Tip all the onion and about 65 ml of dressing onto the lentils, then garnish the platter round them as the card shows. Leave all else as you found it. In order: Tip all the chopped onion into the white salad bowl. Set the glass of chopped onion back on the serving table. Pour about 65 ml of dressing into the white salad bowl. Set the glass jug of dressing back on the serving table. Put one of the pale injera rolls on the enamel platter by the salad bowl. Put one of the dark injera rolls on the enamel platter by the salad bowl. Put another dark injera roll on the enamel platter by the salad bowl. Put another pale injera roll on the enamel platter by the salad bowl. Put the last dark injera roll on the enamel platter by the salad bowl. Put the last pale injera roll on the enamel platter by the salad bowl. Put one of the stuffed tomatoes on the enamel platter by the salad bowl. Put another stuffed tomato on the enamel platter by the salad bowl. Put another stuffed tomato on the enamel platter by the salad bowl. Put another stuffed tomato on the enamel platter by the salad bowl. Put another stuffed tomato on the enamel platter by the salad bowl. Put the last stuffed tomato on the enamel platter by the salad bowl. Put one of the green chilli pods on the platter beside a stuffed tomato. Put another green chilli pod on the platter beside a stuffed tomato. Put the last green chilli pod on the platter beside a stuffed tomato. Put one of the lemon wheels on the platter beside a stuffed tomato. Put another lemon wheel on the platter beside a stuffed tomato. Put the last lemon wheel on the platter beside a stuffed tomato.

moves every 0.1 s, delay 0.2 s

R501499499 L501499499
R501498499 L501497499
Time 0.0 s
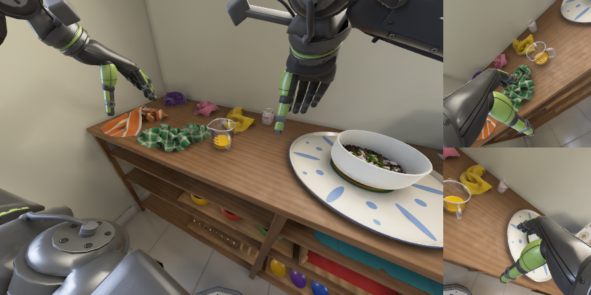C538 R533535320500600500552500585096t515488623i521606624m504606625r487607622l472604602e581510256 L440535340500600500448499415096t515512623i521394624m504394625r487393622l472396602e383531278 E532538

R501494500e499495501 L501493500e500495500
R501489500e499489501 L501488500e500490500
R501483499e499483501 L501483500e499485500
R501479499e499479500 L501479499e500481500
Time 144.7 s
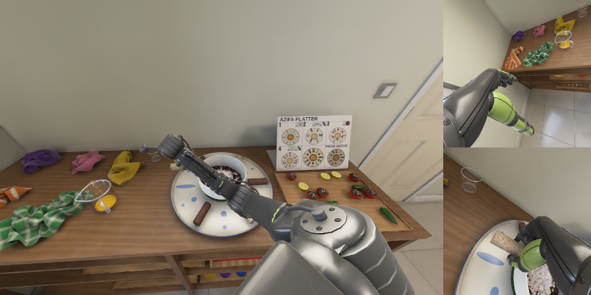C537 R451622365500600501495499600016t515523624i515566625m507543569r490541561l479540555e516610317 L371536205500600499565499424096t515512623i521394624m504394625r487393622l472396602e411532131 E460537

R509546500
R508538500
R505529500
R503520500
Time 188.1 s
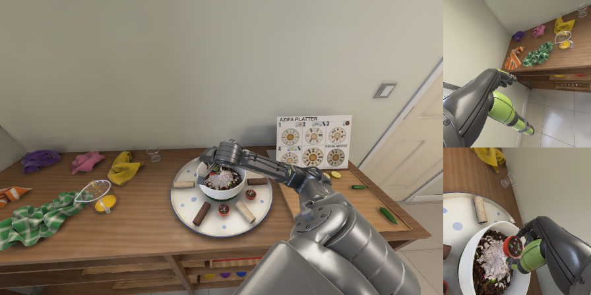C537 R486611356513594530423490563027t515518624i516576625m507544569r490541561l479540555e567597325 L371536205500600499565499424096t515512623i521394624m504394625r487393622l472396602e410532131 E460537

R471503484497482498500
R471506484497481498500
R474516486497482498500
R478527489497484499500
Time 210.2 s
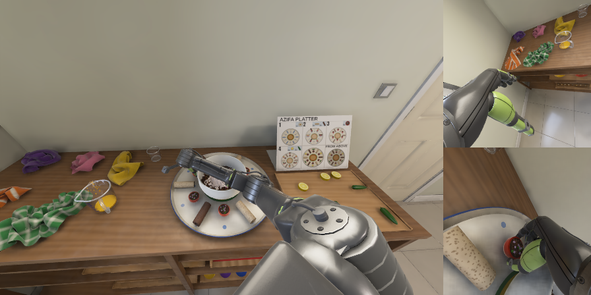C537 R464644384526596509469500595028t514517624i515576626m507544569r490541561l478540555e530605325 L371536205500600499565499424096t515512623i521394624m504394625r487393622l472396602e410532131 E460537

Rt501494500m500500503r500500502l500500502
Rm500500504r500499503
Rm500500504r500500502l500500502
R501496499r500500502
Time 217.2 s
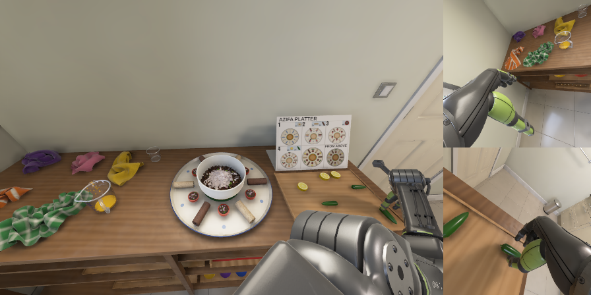C537 R670640330500600500600500505021t515522624i515572625m507544574r490540566l479539560e604598264 L370536205500600499565499424096t515512623i521394624m504394625r487393622l472396602e409532131 E460537

R499512500t500500501i500501500m500500501r499500500l501500500
R499513500m500500501l501500500
R499508500t500499500m500500501
R499503500i499501500
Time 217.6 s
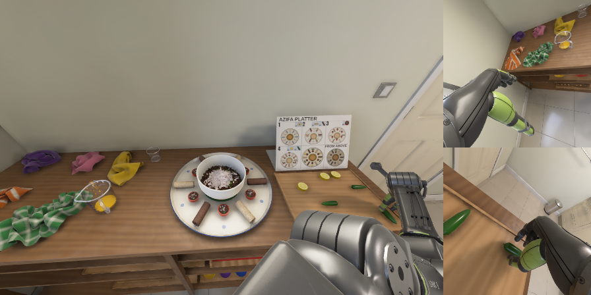C537 R670644330500600500600500506018t515523625i516570625m506543574r490540566l479539559e603600264 L370536205500600499565499424096t515512623i521394624m504394625r487393622l472396602e409532131 E460537

Rr501500500
hold
Rt500505500i500496500
hold
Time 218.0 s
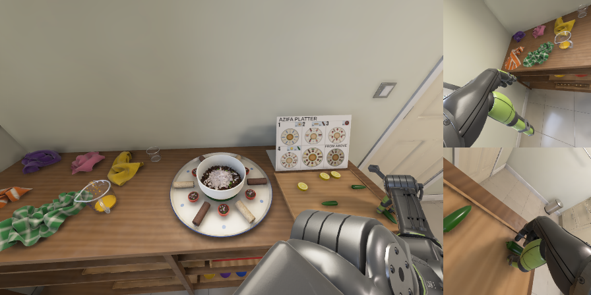C537 R670646330500600500600500506019t515523624i515572625m506543575r490540566l479539560e602600264 L370536205500600499565499424096t515512623i521394624m504394625r487393622l472396602e409532131 E460537

R500500501t500505500i500496500
Rt500505500i500496500
Rt500504500i500496500
Rt500504500i500495500
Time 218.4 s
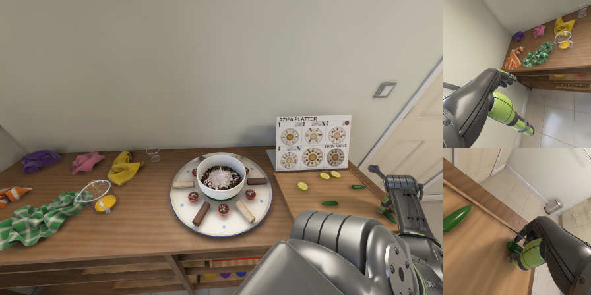C537 R670646330500600500600500506010t515529624i515567625m506543575r491540566l479539560e602600265 L370536205500600499565499424096t515512623i521394624m504394625r487393622l472396602e409532131 E460537

Rt499504500i500495500
Rt499500500i500499500
R499497500t500504499i500496499m500500498r500500499l500500499
R499489500t501506498i501495498m500500497r500500497l500500497
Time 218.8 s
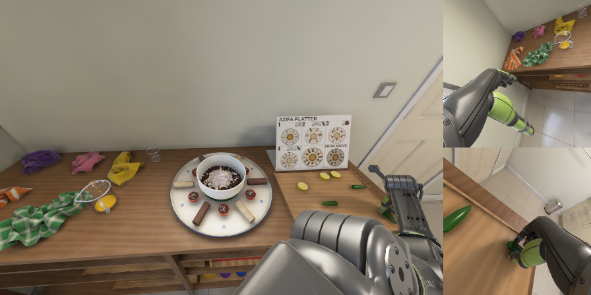C537 R670646330500600500600500506007t515531625i515564626m506543575r491540566l479539560e602600265 L370536205500600499565499424096t515512623i521394624m504394625r487393622l472396602e409532131 E460537

R497479501t501508498i501494498m500500497
R486472507500497500500m500500497r500500497
R473471514500493500500i501494499m500500497r500500497l500500498
R461480519499490500500m500500497l500500498e500500495
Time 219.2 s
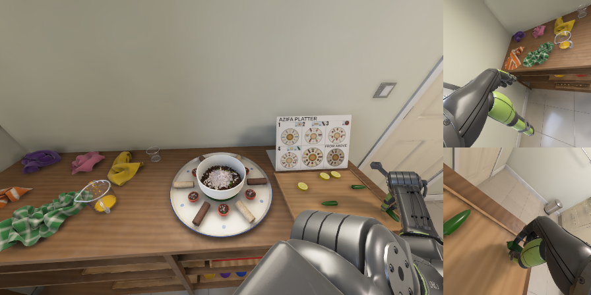C537 R668639331500600501600500507006t515532624i515563625m507544571r491540563l479539557e603599264 L370536205500600499565500424096t515512623i521394624m504394625r487393622l472396602e409532131 E460537

R454490523499489500500t501506499m500500497r499501498l500501498e498503497
R451495525500488500500e496505500
R450496526500488501500e496505503
R450497525500488501500m500500498r500501498l500501499e497505506
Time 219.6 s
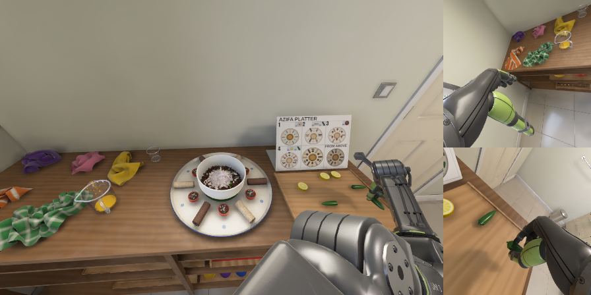C537 R650633340501600500597499523006t515532625i516563626m507544568r490541560l479540555e603600263 L370536205500600499565499424096t515512623i521394624m504394625r487393622l472396602e409532131 E460537

R450497525500487500500e498504508
R451496525500487500500e498503511
R451496525500488501500e498502514
R451498525500488501500e498501516
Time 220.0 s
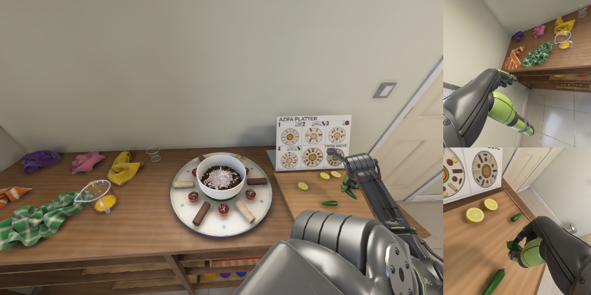C537 R629631351501600500591499541006t515532625i516563626m507544566r490541559l478541554e602602266 L370536205500600499565499424096t515512623i521394624m504394625r487393622l472396602e409532131 E460537

R450498526500487501500e498500519
R451498525500487500500e498499521
R451498525500488500500e497499523
R451499525500488501500e496498525
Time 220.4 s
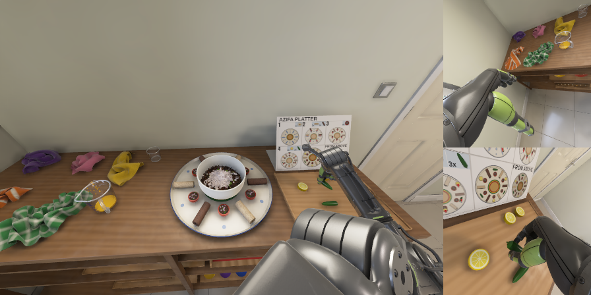C537 R608631361500600500582499557006t515532625i516563626m507544566r490541559l478541554e601602274 L370536205500600499565499424096t515512623i521394624m504394625r487393622l472396602e409532131 E460537

R450499525500487501500e496496527
R451499525500487500500e495495529
R451499525500488500500e494494531
R451499525500488501500e492492532
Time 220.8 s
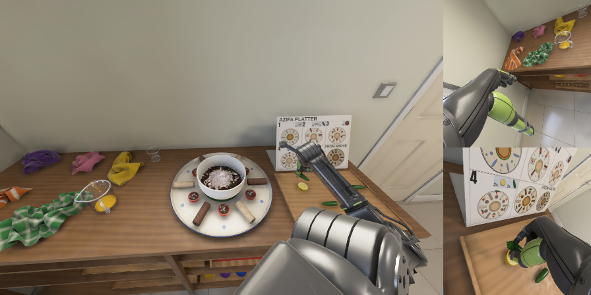C537 R584631373501600500569499573006t515532625i516563626m507544566r490541559l478541554e599600285 L370536205500600499565499424096t515512623i521394624m504394625r487393622l472396602e409532131 E460537

R451499525500488501500e491491532
R451499525501487500500e489490533
R451500524500488500500
R451500524500488501500
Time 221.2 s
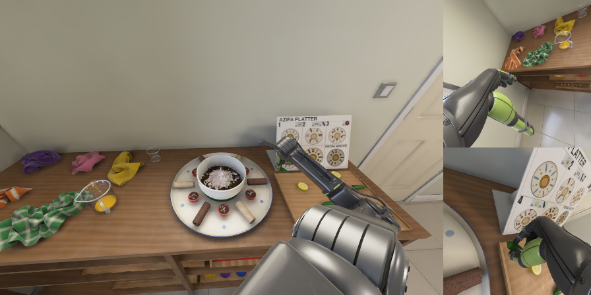C537 R566631382501600500556500583006t515532625i516563626m507544566r490541559l478541554e595596300 L370536205500600499565499424096t515512623i521394624m504394625r487393622l472396602e410532131 E460537

R451500525500487501500
R451501525500487501500
R451501524501488501500
R450503524501488501500
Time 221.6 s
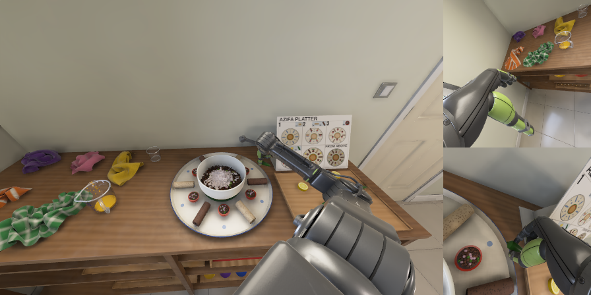C537 R545631393500600500540500592006t515532625i516563626m507544566r490541559l478541554e586594313 L370536205500600499565499424096t515512623i521394624m504394625r487393622l472396602e410532131 E460537

R450503524500487501500
R451503524500487500500
R451504524501487500500
R450505524501487501500
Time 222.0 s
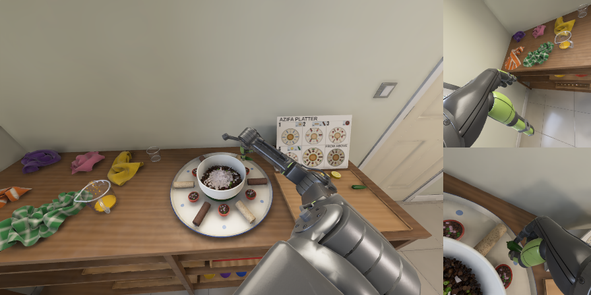C537 R524632403500600499523501597006t515532625i516563626m507544566r490541559l478541554e569598323 L370536205500600499565499424096t515512623i521394624m504394625r487393622l472396602e410532131 E460537

R450505524501488501500
R451505523501488500500
R454507522500488500500
R465515516500491501500
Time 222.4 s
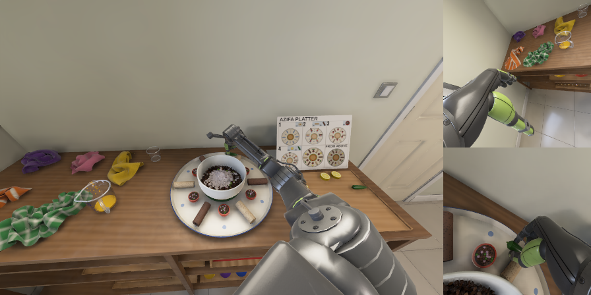C537 R500635415501600500502500600006t515532625i516563626m507544566r490541559l478541554e549598330 L371536205500600499565499424096t515512623i521394624m504394625r487393622l472396602e410532131 E460537

R477522510501494501500
R490524504
R497520500
R501512499
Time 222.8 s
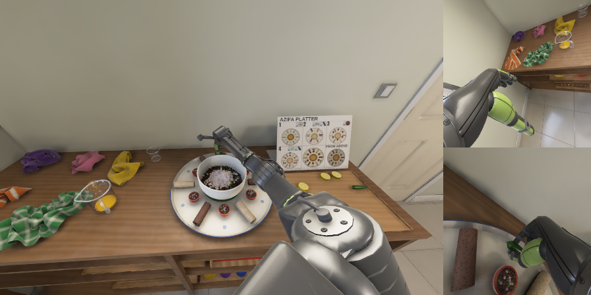C537 R492643419500600500495500600006t515532625i516563626m507544566r490541559l478541554e537596331 L371536205500600499565499424096t515512623i521394624m504394625r487393622l472396602e410532130 E460537

R501504499
hold
hold
hold
